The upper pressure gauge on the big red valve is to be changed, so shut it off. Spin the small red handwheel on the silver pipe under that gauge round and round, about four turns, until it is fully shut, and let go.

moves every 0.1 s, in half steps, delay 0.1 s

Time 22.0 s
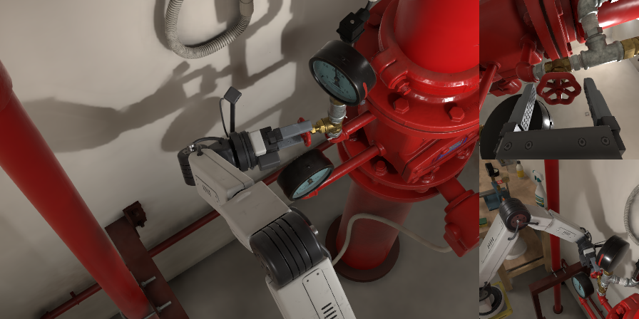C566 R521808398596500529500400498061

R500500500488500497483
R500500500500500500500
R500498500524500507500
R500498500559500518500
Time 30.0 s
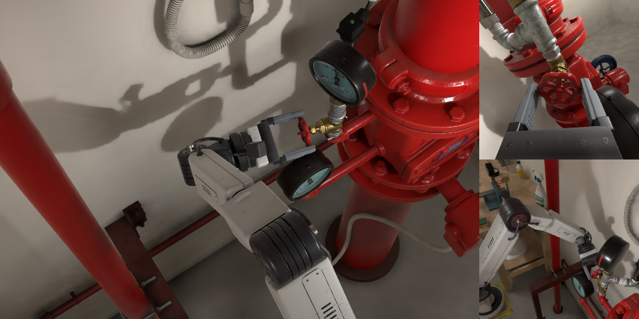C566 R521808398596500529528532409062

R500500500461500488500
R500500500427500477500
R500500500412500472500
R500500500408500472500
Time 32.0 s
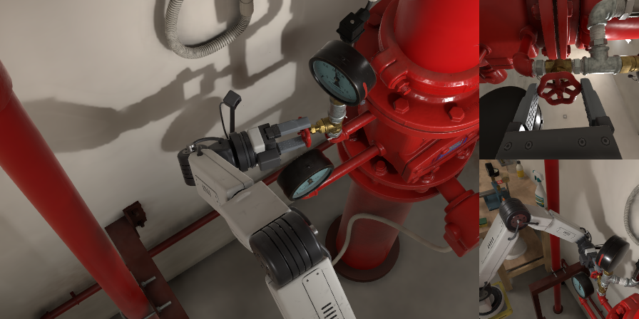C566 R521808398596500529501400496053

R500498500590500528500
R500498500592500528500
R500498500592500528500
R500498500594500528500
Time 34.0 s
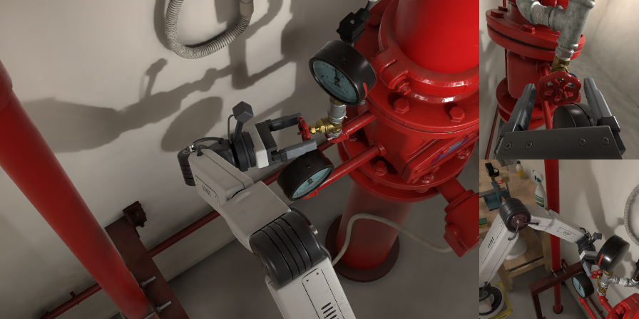C566 R521808398596500529523438425061

R500500500408500472500
R500500500408500472500
R500500500408500472500
R500500500413500475500
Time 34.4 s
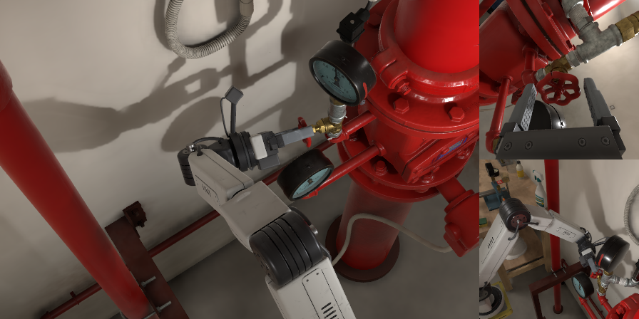C566 R521808398596500529508404474061

R500500500445500483500
R500500500478500493483
hold
R500500500508500502500
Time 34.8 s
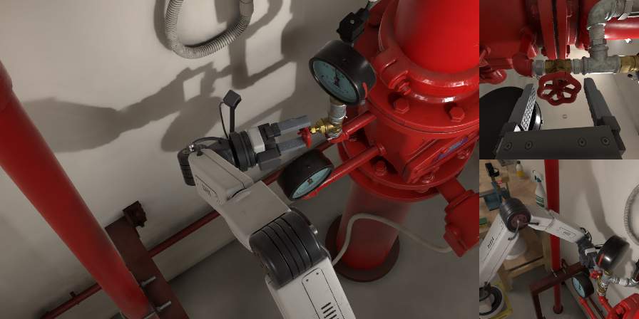C566 R521808398596500529498400507052

R500498500539500512500
R500498500573500523500
R500498500590500528500
R500498500592498528500
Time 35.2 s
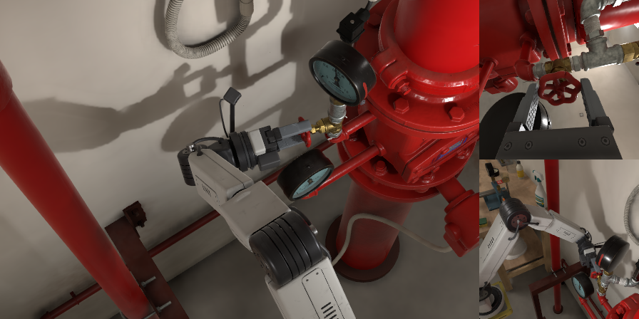C566 R521808398596500529508404472052

R500498500592498528500
R500498500592500528500
R500500500592500530500
R500500500594500530500
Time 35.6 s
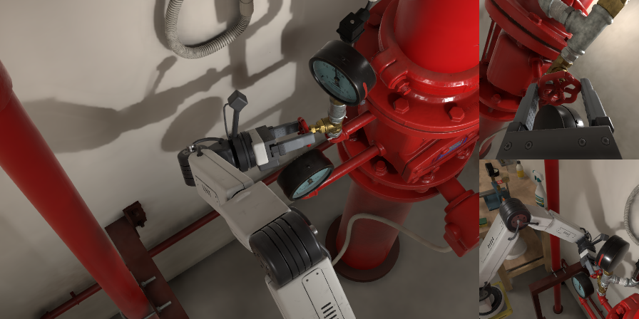C566 R521808398596500529524446420052

R500500500594500530500
R500500500592500528500
R500500500586498527500
R500500500557498518500
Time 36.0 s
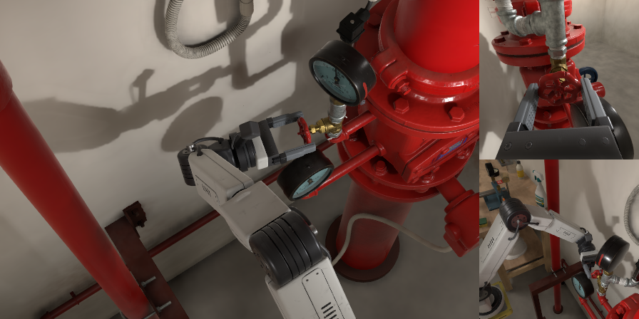C566 R521808398596500529529513405052

R500500500524498507510
R500500500504498500509
R500500500492500498500
R500500500461500488500
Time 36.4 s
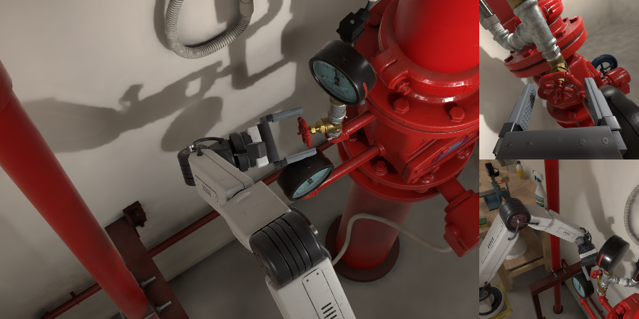C566 R521808398596500529528531409061

R500500500427500477500
R500500500412500472500
R500500500408500472500
R500500500408500472500
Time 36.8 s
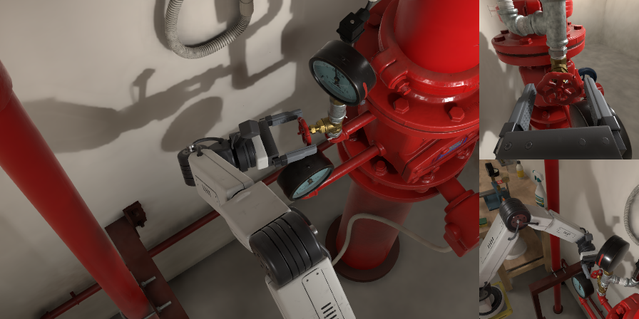C566 R521808398596499529528477407061

R500500500408500472500
R500500500408500472500
R500500500408500472500
R500500500408500472500
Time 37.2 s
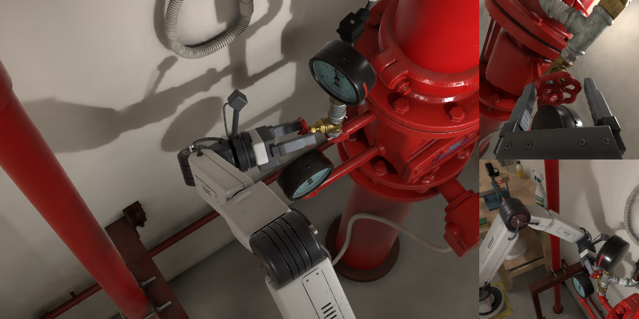C566 R521808398596500529517419444061

R500500500408500472500
R500500500413500475500
R500500500445500483500
R500500500478500493500
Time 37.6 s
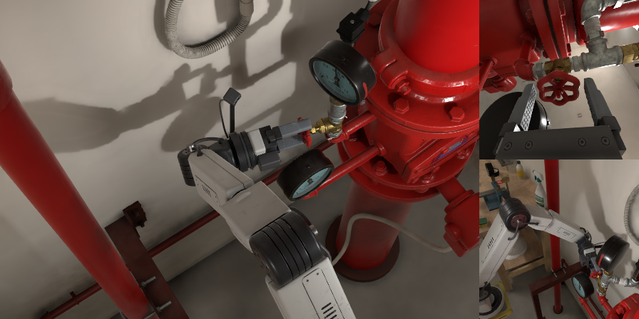C566 R521808398596500529499400503061

hold
hold
R500500500502500502483
R500500500510500505500
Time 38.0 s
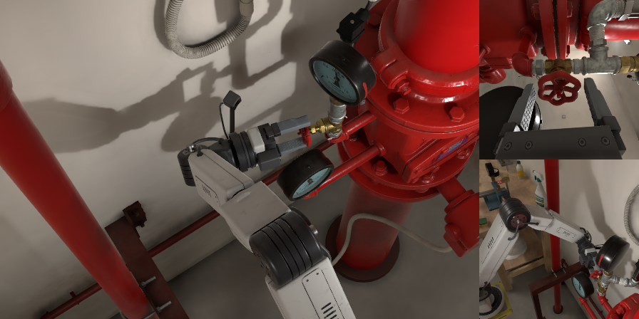C566 R521808398596500529497400508061

R500500500539500512500
R500498500573500521500
R500498500589500526500
R500498500592500528500
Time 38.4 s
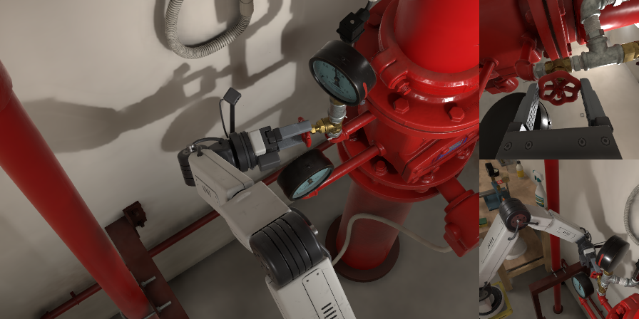C566 R521808398596500530509404472051

R500498500592500528490
R500498500592500528500
R500498500594500528500
R500498500594500528500
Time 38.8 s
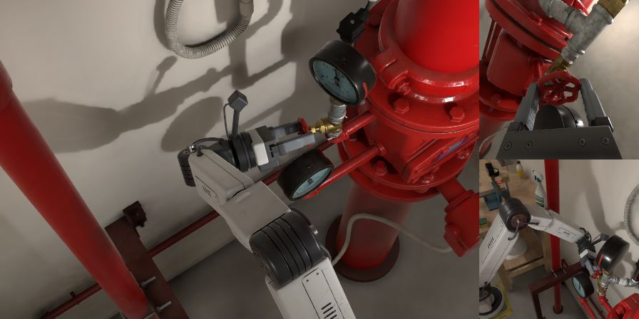C566 R521808398596500530525446420051

R500498500592500528500
R500498500592500528500
R500498500586500527500
R500498500557500518500
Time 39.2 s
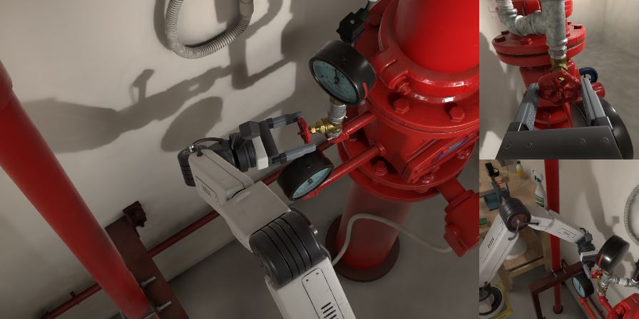C566 R521808398596499529529513405051

R500498500524500507510
hold
R500500500492500498500
R500502500461500488500
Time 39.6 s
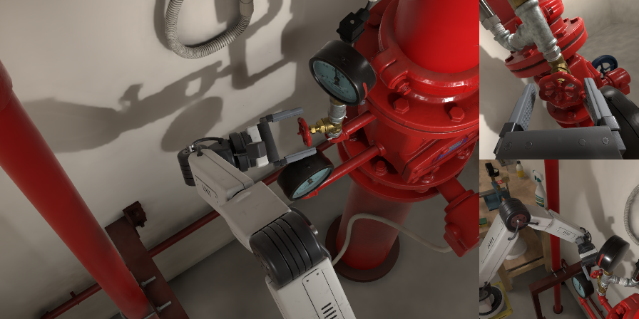C566 R521808398596500529528531409061

R500502500427500479500
R502500500411500474500
R502500500408500472500
R500500500408500472500
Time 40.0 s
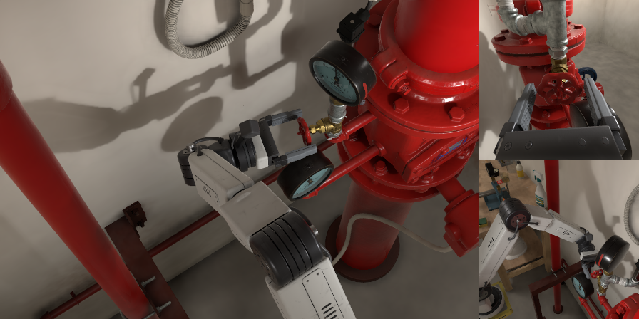C566 R521808398596500529529477407061

R500500500408500472500
R500500500410500472500
R500500500410500472500
R500500500408500472500
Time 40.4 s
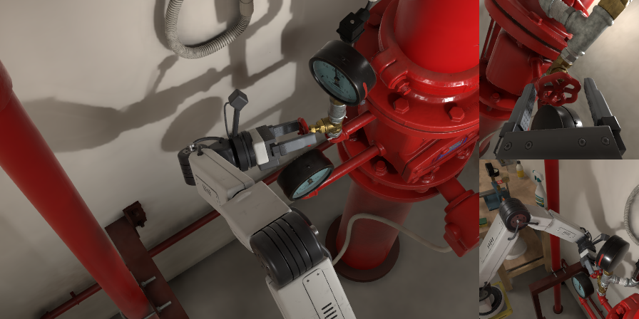C566 R521808398596500529517420443061

R500500500408498472500
R500500500413498475500
R500500500445500483500
R500502500478500493483
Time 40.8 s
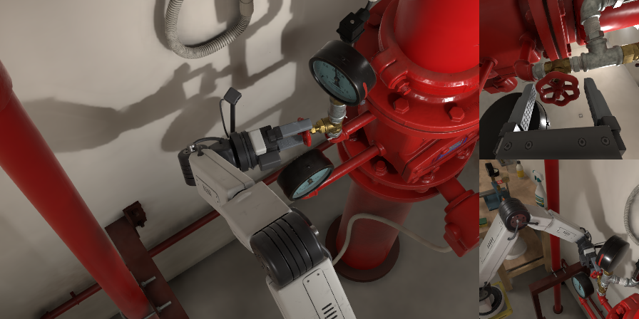C566 R521808398595500530500400503061

hold
R500498500508500502500
R500498500539500512500
R500498500573500523500
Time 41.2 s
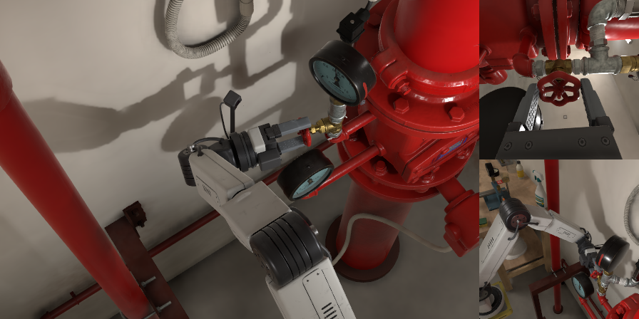C566 R521808398596500530500400502052

R500498500588500528500
R500498500592500528500
R500498500592500528500
R500498500592500530500
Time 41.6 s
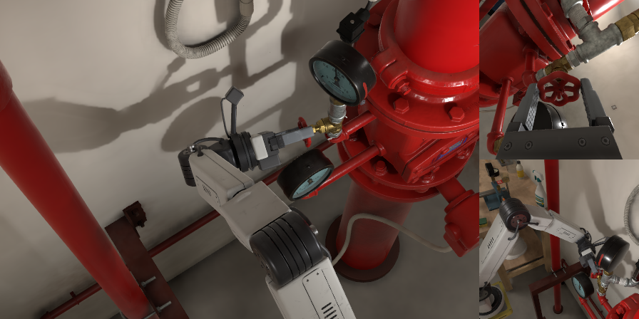C566 R521808398596500530520426436052

R500500500592500530500
R500500500592500530500
R500500500592500528500
R500500500592500528500
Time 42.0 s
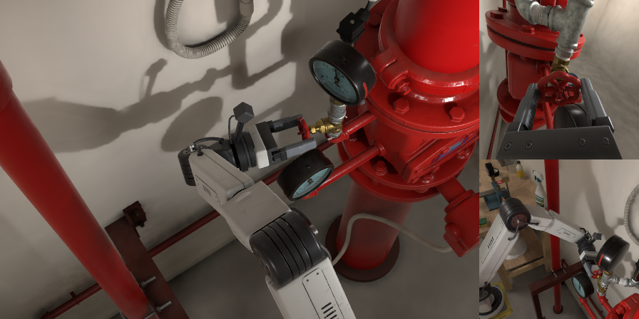C566 R521808398596500529529478407052

R500500500586500527500
R500500500557500518500
R500500500524500507510
R500500500504500502508
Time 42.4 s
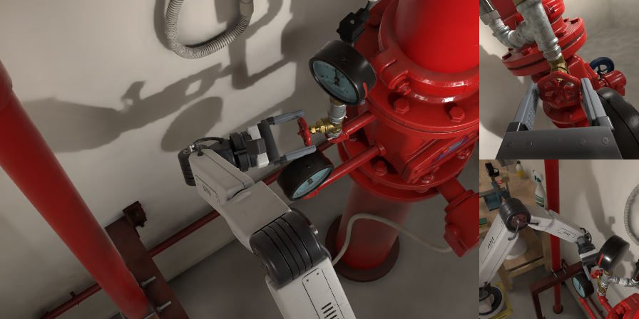C566 R521808398596500529528530409052

R500500500492500498500
R500500500461500488500
R500500500427500477500
R500500500412500472500
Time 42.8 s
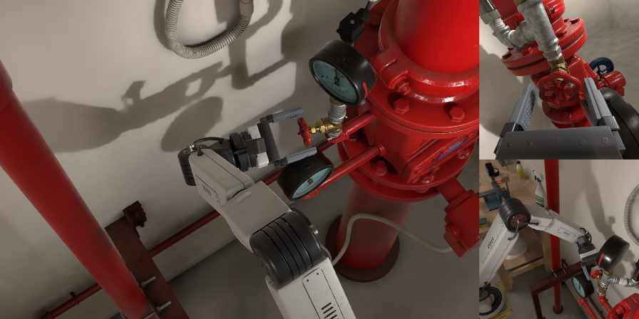C566 R521808398596500529529502404060

R500500500410500472500
R500500500410500472500
R500500500410500472500
R500500500408500472500
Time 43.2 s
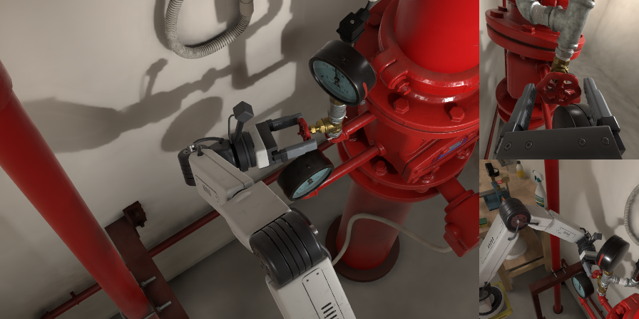C566 R521808398596500529524445420060

R500500500408500472500
R500500500408500472500
R500500500408500472500
R500500500413500475500
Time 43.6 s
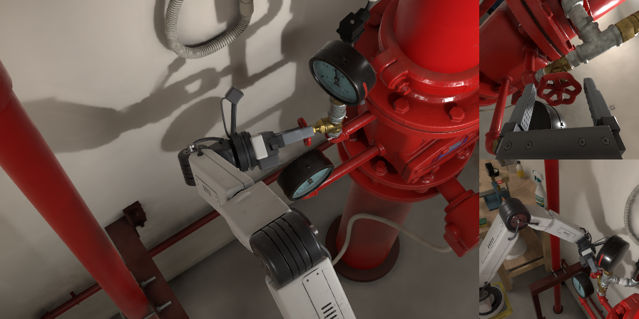C566 R521808398596500529508404474060

R500500500445500485500
R500500500478500495500
hold
hold
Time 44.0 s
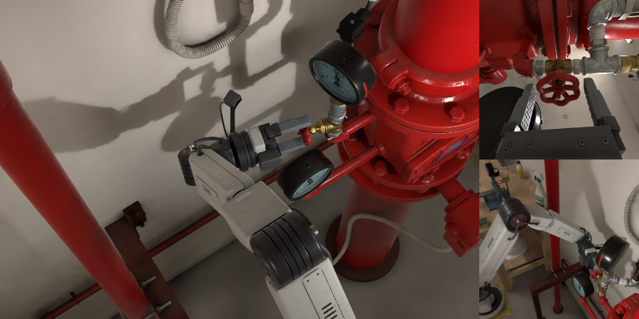C566 R521808398596501529498400507060

R500500500502500500483
R500500500510500503500
R500500500539500510500
R500498500573500521500
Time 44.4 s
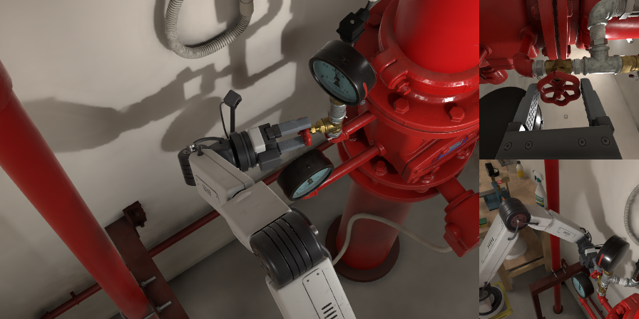C566 R521808398596500529500400501052

R500498500589500526500
R500498500592500528500
R500498500592500528500
R500498500592500528500
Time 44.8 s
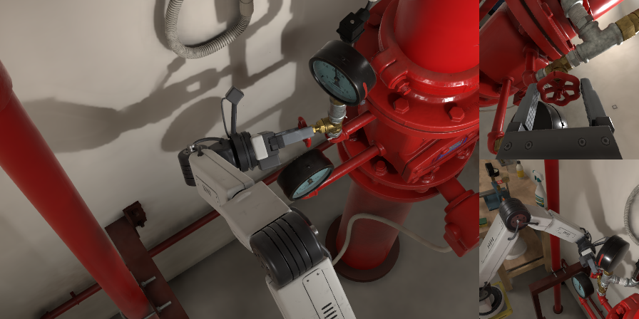C566 R521808398596500530518420442053

R500498500592500528500
R500498500592500528500
R500498500592500528500
R500498500592500528500
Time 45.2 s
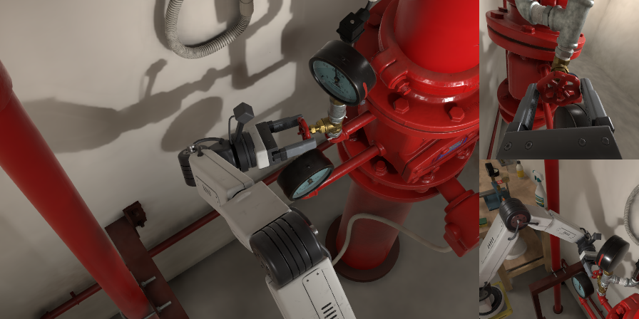C566 R521808398596500530529487405053

R500498500586500527500
R500498500555500517500
R500498500524500507510
R500498500506500502508
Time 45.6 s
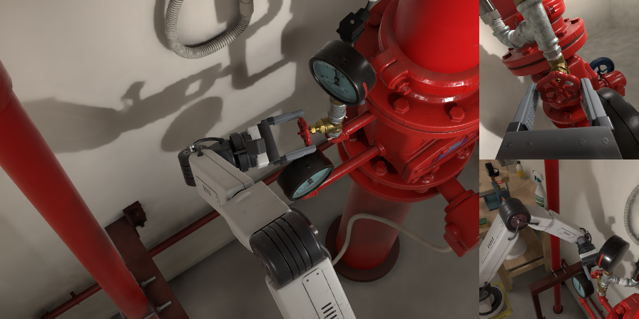C566 R521808398596500530528530409056

R500500500492500498500
R500502500459500487500
R500502500427500479500
R500502500413500475500
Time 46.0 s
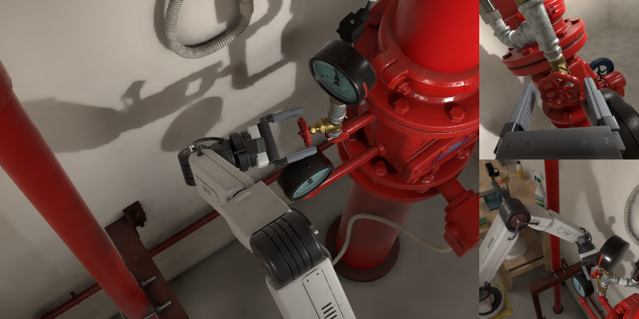C566 R521808398596500530529511405061

R500500500410500472500
R500500500408500472500
R500500500410500472500
R500500500410500472500
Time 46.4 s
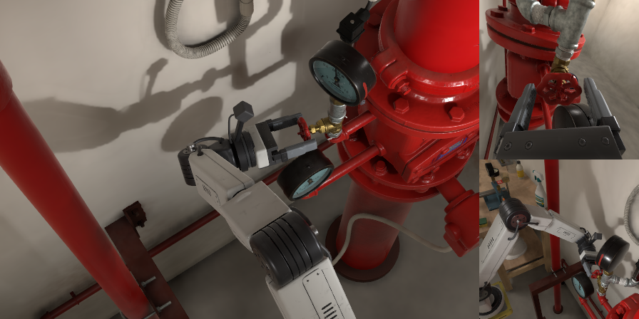C566 R521808398596500529525445420061

R500500500408500472500
R500500500408500472500
R500500500410500472500
R500500500415500475500
